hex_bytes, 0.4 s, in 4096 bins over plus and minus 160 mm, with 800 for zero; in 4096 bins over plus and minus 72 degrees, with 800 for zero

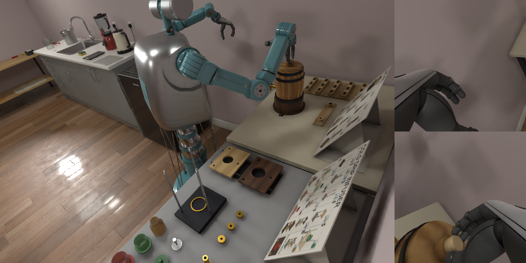R 377 520 1172, 11 99 8, 48 -12 87, 27, tips 14 25 125, 25 66 126, 6 67 126. L 116 495 1696, 0 100 1, -90 0 -43, 56, tips 15 -11 125, 24 -82 126, 6 -82 126. Base. Camera 1575, -13 60 79, 98 21 0

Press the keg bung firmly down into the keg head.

80080080080080080078180C7757FF7F389480080089580080080080080080080068B800800800800800800800800800800800800
